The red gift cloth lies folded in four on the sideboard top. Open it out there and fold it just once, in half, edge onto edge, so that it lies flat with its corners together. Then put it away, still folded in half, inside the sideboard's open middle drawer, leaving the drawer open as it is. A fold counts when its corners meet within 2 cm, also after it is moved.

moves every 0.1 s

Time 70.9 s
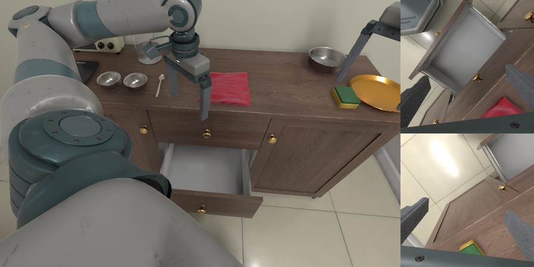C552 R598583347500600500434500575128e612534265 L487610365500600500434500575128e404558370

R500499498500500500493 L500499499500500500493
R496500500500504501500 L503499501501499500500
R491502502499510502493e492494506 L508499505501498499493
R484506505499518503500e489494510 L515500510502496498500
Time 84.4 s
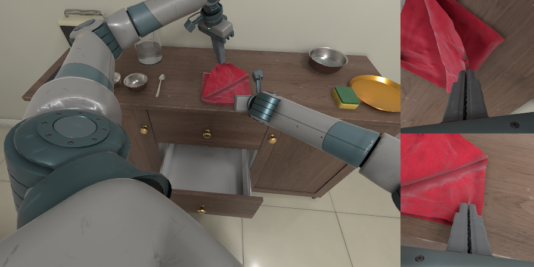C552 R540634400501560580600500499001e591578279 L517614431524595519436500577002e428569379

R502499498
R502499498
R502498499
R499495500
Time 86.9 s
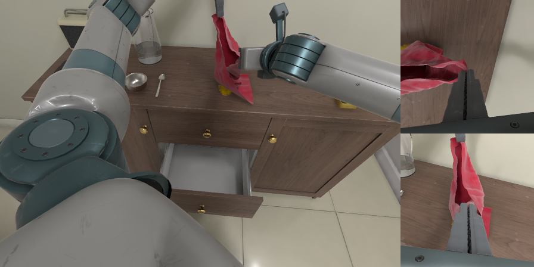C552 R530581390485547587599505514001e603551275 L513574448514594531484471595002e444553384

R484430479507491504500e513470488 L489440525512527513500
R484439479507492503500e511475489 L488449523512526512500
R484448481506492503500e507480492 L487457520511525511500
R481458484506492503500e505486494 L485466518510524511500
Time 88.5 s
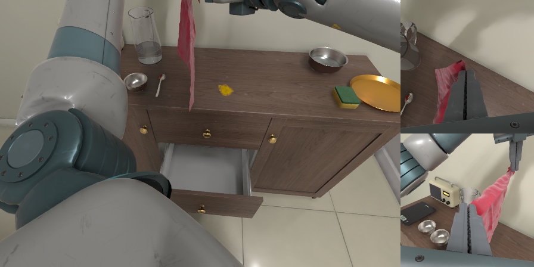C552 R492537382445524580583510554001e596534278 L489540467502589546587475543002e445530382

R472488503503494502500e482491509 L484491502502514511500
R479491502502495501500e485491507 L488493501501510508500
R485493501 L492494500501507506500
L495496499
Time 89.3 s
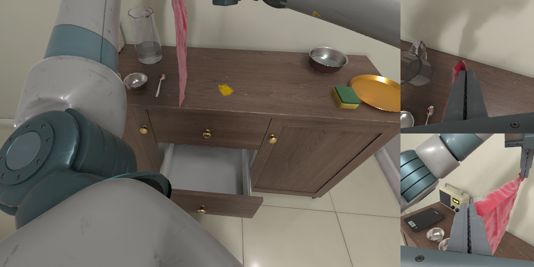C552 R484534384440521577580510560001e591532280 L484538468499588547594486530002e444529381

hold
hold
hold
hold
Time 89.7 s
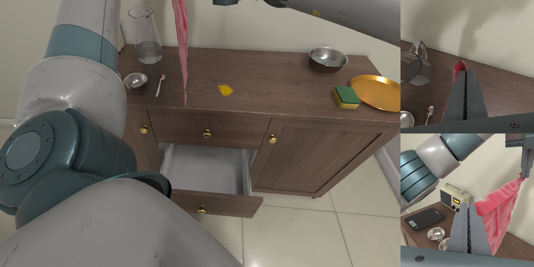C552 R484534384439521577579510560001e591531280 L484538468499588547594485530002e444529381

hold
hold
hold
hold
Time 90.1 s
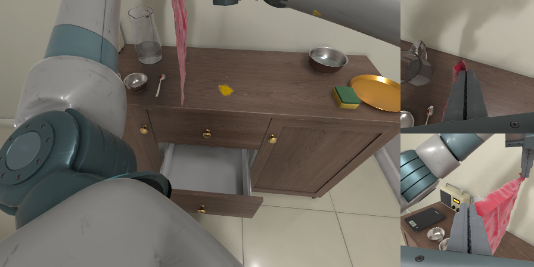C552 R484534384439521577579510560001e591531280 L484538468499588547594485530002e444529381

hold
hold
hold
hold
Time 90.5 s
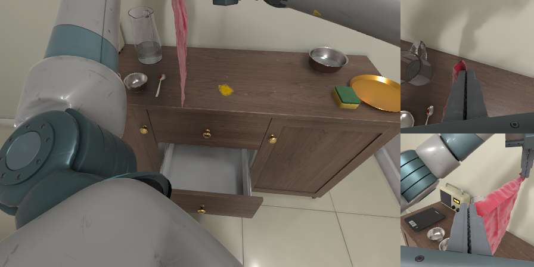C552 R484534384439521577579510560001e591531280 L484538468499588547594485530002e444529381

hold
hold
hold
R501505499 L500503503501502500500
R504513501500501500500 L501509508503504501500
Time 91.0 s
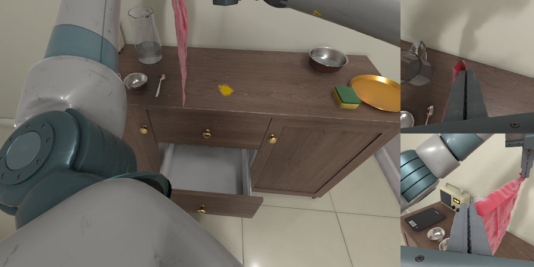C552 R484534384439521577579510560001e591532280 L484538469499588547594485529002e444529381

R508524505499502500500 L503518515504505502500
R511531508498504500500 L507524520506506503500
R514536511498504499500e502526503 L511529522507507503500
R517539512498505499500e501525503 L515532523507507503500
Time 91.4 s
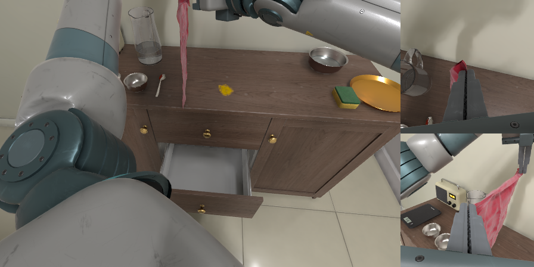C552 R487543387442522578581511557001e592539281 L486545474499586552596487523002e443533382

R522540513497506498500 L522534522507507503500
R528541514497507498500 L529536522507506503500
R538541516496509497500 L539539522507506503500
R546543517496510496500e509522496 L545542521508505503500
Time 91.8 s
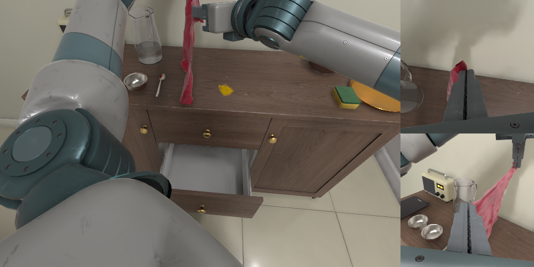C552 R495556393449526582586511550001e593548281 L494556481500582557598489516002e446539383

R550544515496511496500e511521494 L550544519508505502500e529520506
R552546513496511496500e513521492 L552546517508505502500e529520504
R553547508496510496500 L552546512508505502500
R553549503496509496500 L552548507508505502500
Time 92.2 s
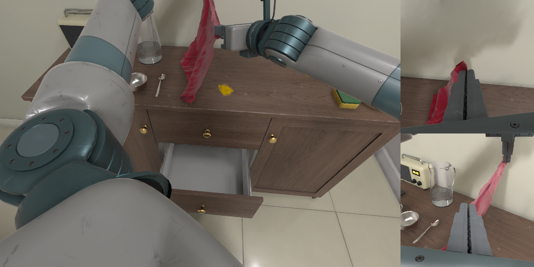C552 R511570399460531586591509539001e597555279 L510571487501578562599491510002e454544385

R554551497496508497500 L554549502508505502500
R555552492497508497500e523530481 L555551498508505502500
R556553489497507497500 L556551494508505502500
R556552487497507497500 L556551492508504502500
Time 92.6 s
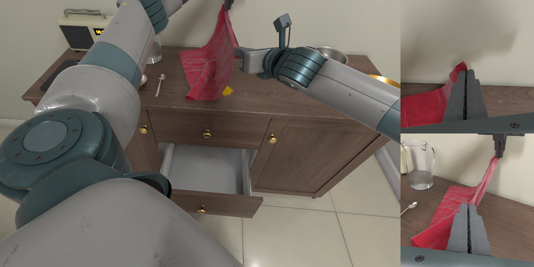C552 R528587399469535588595507531001e603565273 L527587486502574567600493505002e462552385

R555551487497506497500 L554550492508504502500
R553551488497506497500e519526478 L553550493508504502500
R552551489497506497500 L551549495508504502500
R551551490497506497500 L550549496508505502500
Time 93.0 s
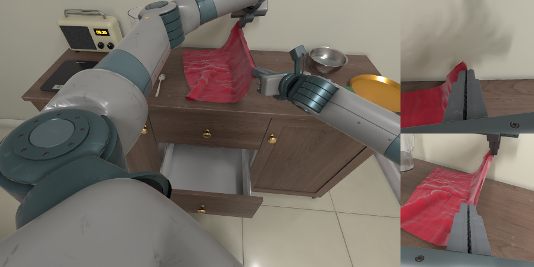C552 R544603396476538589597505524001e610575266 L544603484503569572600495500002e473561384

R551550491497505497500 L548549496508505502500
R549549491498505497500e511522481 L547546496508505502500
R545544491498505497500e509519483 L543542497509504501500
R542538491498505498500 L539536497509504501500
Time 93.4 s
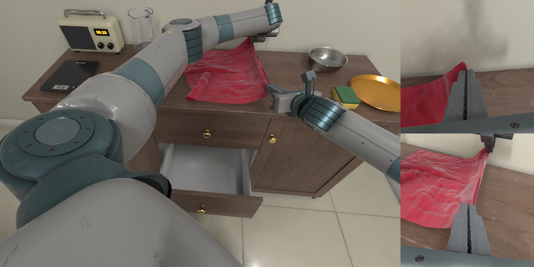C552 R559619395482540590598502519001e613583260 L559619482505564576600497495002e486569381

R537532491498504498500 L535530497510505501500
R534527492498504498500 L531524498510506501500
R531523492498504498500 L528520498510506500500
R528520493498505499500 L525517499510506500500
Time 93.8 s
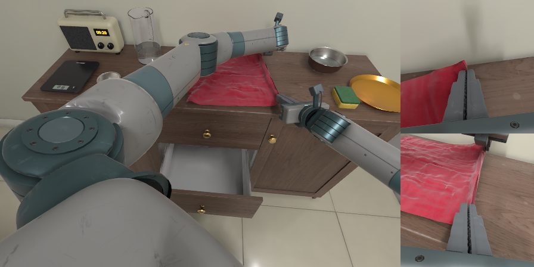C552 R570628394486541590599501515001e614588256 L570629481509557581599499489002e495576377

R523515493498504499500 L520513499509505500500
R518511494498503499513 L514509500508504500514
R512506494 L508504501
L505502499
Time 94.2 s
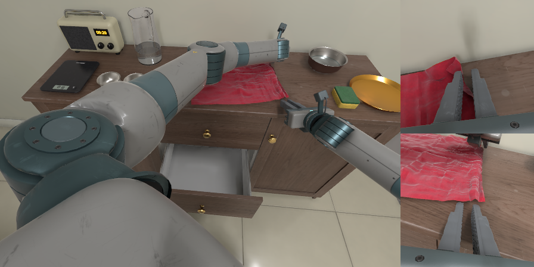C552 R576633393490543590599500511014e615590254 L576633481513551585599500485016e499580374

R502500498500501500500
R501499499500501500515 L500499498501501500515
hold
R500498499500500500504 L500498498500500500495
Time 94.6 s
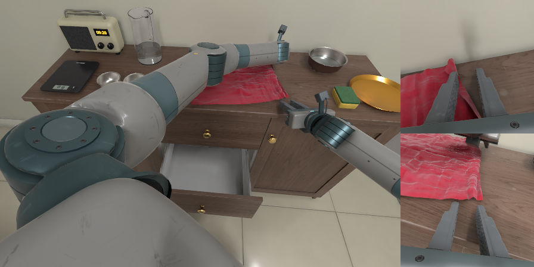C552 R577633393491543590599500510029e615590254 L576633481514550586599500484031e500580374

R500497499 L504498498
R501495499500500500504 L510497498500500500490
R501493499 L514497498
R502491499500500500504 L514496498500500500512
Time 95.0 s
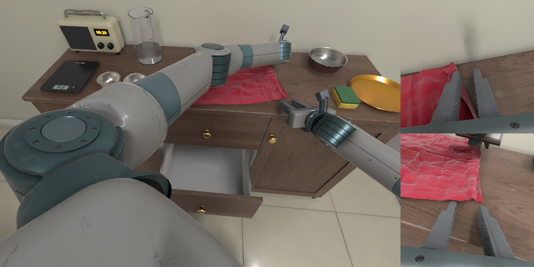C552 R577632393491543590599500510037e615590254 L579633482514550586599500484021e503580372

R502489498e504489501 L508492498
R502488498500500500504e504489501 L499488497500500500514
R501490498e503490502 L493484497
R500491499e501493502 L490483497
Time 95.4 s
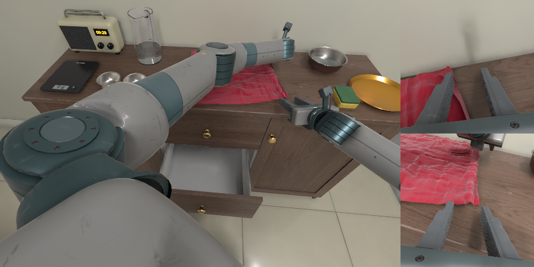C552 R578629393491543590599500510045e616587254 L580631481514550585599500484045e504579372

Re500495502 L492487498
hold
L498496498
hold
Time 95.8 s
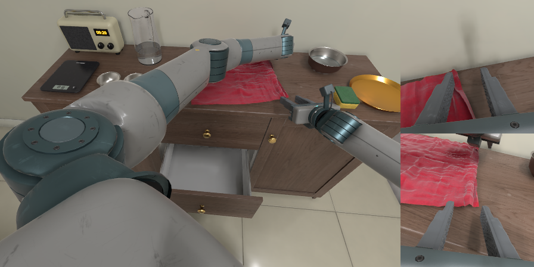C552 R578628393491544590599500510045e617586255 L578628481514550585599500484045e501578374

hold
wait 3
L499497497
hold
hold
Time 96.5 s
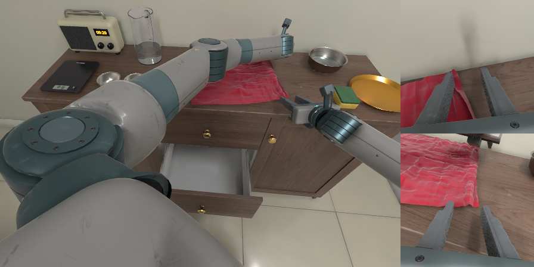C552 R578628393491544590599500510045e617586255 L578628481514550585599500484045e501577374

hold
hold
R505500514501500500485 L494499501
R510502530500500500470 L490500504
R513504541 L486503506
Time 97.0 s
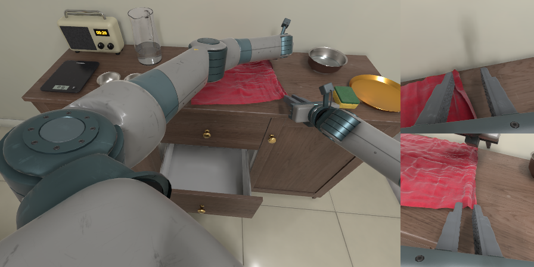C552 R579629397490543590599500511015e615585257 L577628482514550585599500484045e500578375

R514506542500500500497e471477537 L487505507
R511508530 L490507505
R508509517501500499496 L494508502
R504510506 L498509500
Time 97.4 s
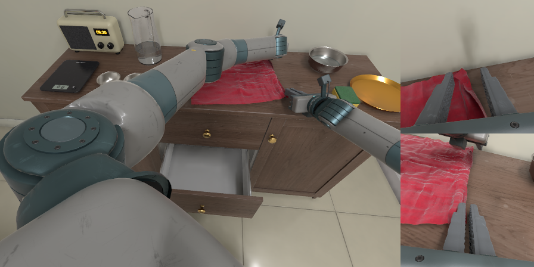C552 R583631407490543590599500511007e608579266 L574630484514550585599500484045e498579375

R502510500 L500508499501500500491
R501508493 L504505499
R501504485 L507502498500500500485
R501502474 L512500497
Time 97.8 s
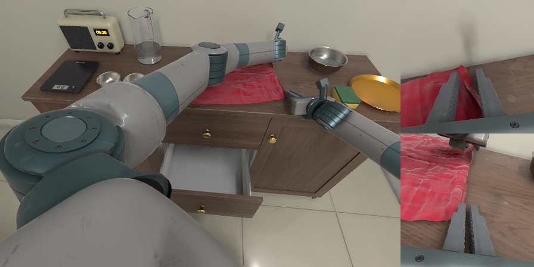C552 R583634408490543590599500511007e607582266 L575633485514550586599500484029e501580373

R502502466 L516498496500500499492
R500502465 L516498496
R499501469499500500512e518509476 L512497495500500500512
R497496478e513500485 L505493496
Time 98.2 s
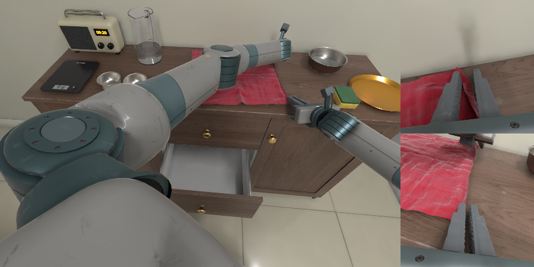C552 R583634398491542590599500511018e614588257 L580633484514550585599500484022e509580370

R495489486499500500512e509493493 L498488496500500500523
R495483493e506488499 L493484495
R495479496e505486501 L491483495
R497484497e503489502 L492486495
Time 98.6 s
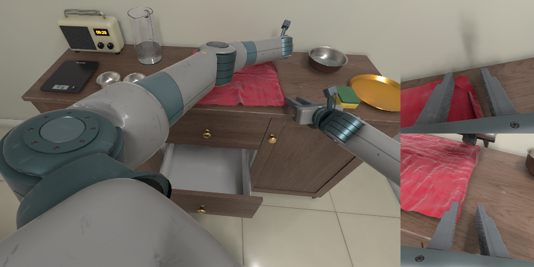C552 R582630395491543590599500510030e617585255 L579630483514550585599500484045e505578372

Re501493502 L496491496
hold
R500497499
hold
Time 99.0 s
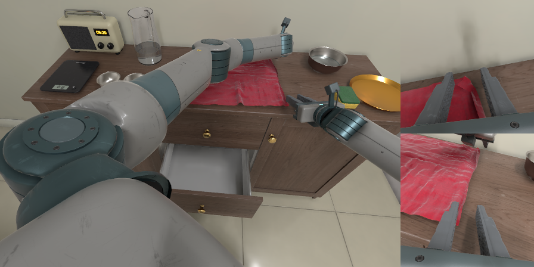C552 R582628394491543590599500511030e617584255 L578628483514550585599500484045e502577373

hold
L499498498
hold
L493498499500500500481
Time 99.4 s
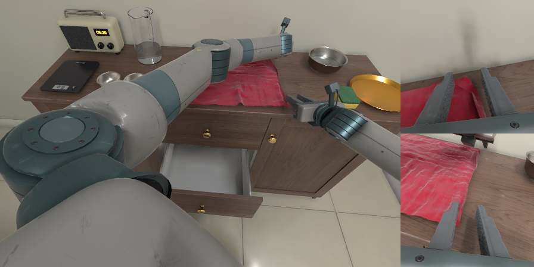C552 R582628395491543590599500511030e617584255 L578628483514550585599500484045e502577373

L482499501500500499500
L472500503500500498478
L469502504500500497500e469501512
L474505504
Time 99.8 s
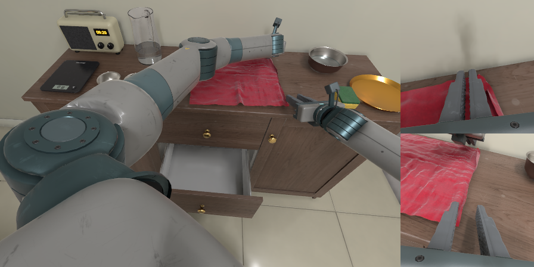C552 R582628395490543590599500511030e617584255 L571629485515550585599497484007e494578377

L483509502
L491513499
L497514498
L500511498500500500519
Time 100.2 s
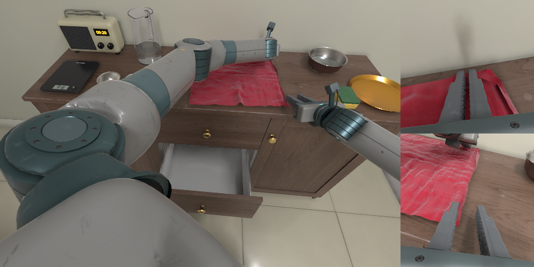C552 R582628394491543590599500511030e617584255 L568633485516550585599497484007e490579378

L504506498
L507502497500500500529
L508501497
L509501497500500500519
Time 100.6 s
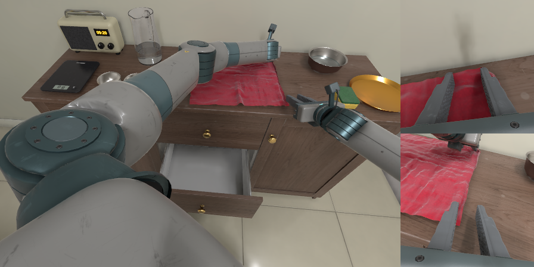C552 R582628395491543590599500511030e617584255 L570634485516549586599497484059e493580377

L510501497
L510501497499500500518
L511500497
L509497497
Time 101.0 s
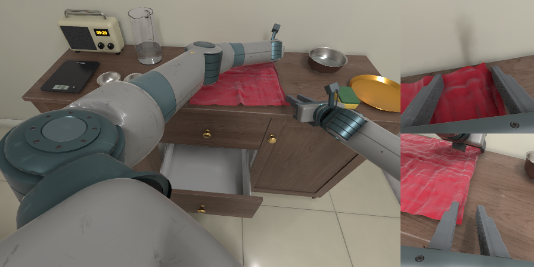C552 R582628395491543590599500511030e617584255 L573634485515550585599498484082e497580375

L510490497
L511484495500500500490
L513479493501500502490
L513482491501500503478
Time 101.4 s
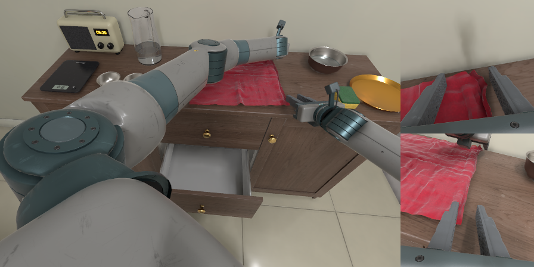C552 R582628394491543590599500511030e617584255 L576630484515550585599498484072e500578374

L510488492
hold
hold
hold
hold
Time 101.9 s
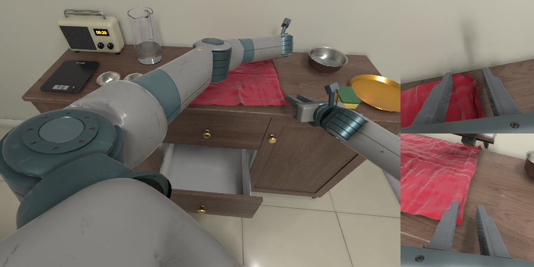C552 R582628395491543590599500511030e617584255 L579628483514550586599500484050e503577373

L499498498
hold
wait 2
R496503501500500500503 L501501499501501500492
R492507503500500500504 L503505501503502500484
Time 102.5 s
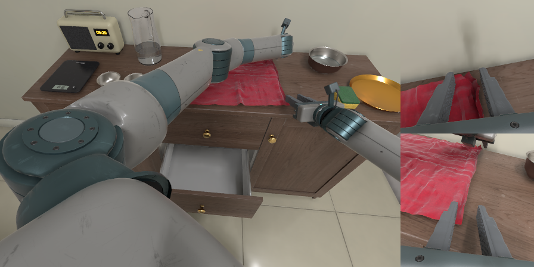C552 R582628395491543590599500511033e617584255 L579628483514550586599500484042e503577373

R489511505 L504509502504502500500
R489512505 L504512503504502499500
R492512503 L503512501
R496511501501500501496 L501511499502501499496
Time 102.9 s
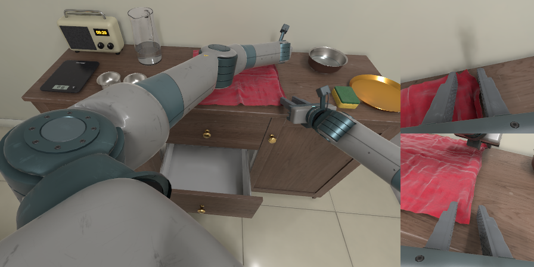C552 R578633397490544590599500511034e614587257 L580633485516546587598500482030e506580371

R498509500 L500508497
R499507499500500500496 L499506497501500500495
R499505499
R499505499499501500490 L497504498500500500490
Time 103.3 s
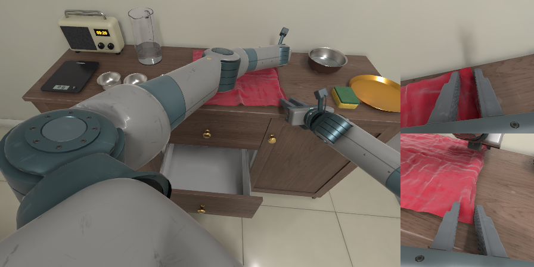C551 R578634397490543590599500511016e613590258 L580634485517545588598500481016e509582370

R498505499499500500490 L496504498499500500490
R498505499499500500493 L495504498499500500494
R496505499 L494504497
R496505499499501500495 L494504497499500501495
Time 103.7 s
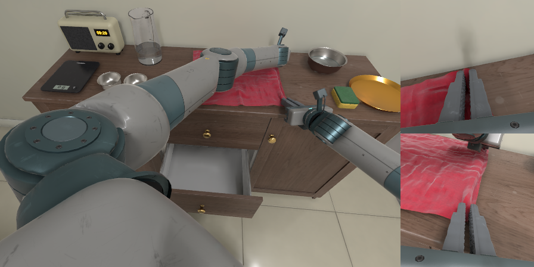C551 R577634398490542590599501511002e612591258 L580634485517544588598500481002e507582371

R494505499 L493504498
R494505499 L492504498
R494505499 L492504498
R495505499
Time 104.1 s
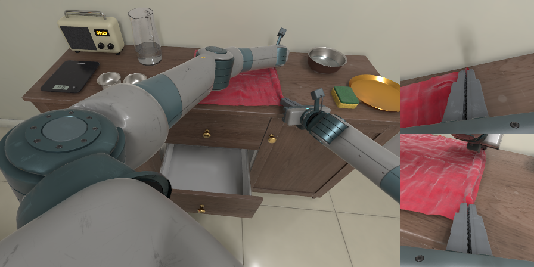C551 R576634398491542590600501510002e611592258 L578634485517544588598501481002e504582372

R496505499 L494504498
R496504498e499495505 L495503499
R496499498 L494498499
R495492498 L493492498
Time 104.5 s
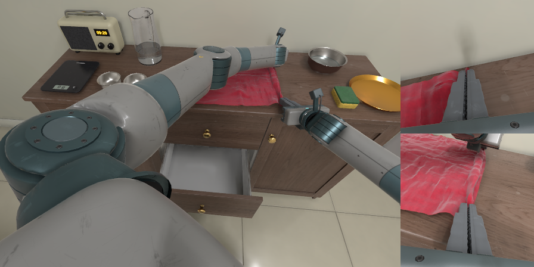C552 R575634397491542590600501510002e611592258 L577634485517545588598501481002e503582373

R494483499 L492482498
R494473499 L493472498
R495470498 L494469498
R496475497 L496473497
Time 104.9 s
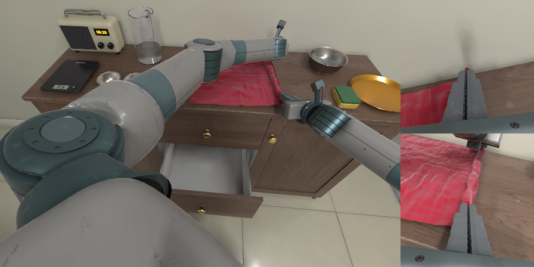C552 R573627397491543590600501510002e613587259 L575627485516545588598501481002e497578375

R498483498 L497483498
L498491498
hold
R500498498
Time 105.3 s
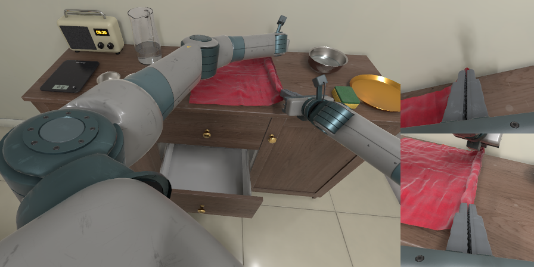C552 R573624397491543590599501510002e613585259 L575624484516546587598501481002e495577377

hold
L500498498
hold
R500496499 L500495498
R501488500e502487503 L499487499
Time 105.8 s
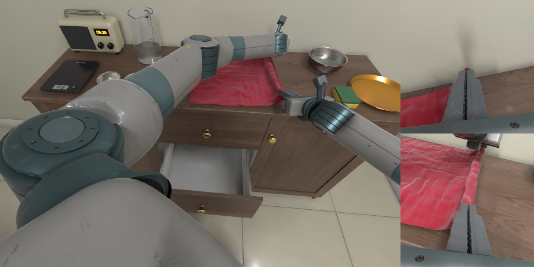C552 R573624397491543590599501510002e613585259 L575624484516546588598501481002e495576377

R502476500 L499476499500499500500
R504464500 L499464500499499500500
R505454500499500499500 L499453500499498500500
R506446501e507453507 L498446500499498500500
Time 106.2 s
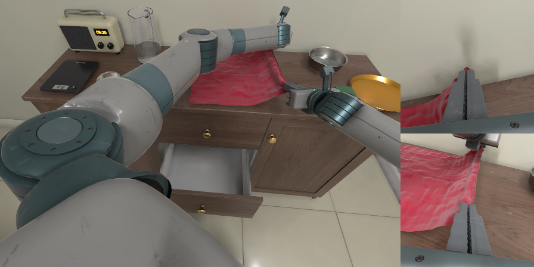C552 R574615397491543590600501510002e616577259 L575615485516546587598501482002e494572378

R506442501498500499500e506447507 L498441501499498500500
R506440501e505447505 L498440501499498500500
R506442501e503450504 L498441501499498500500
R506446501499501500500e501454503 L498445500499498500500
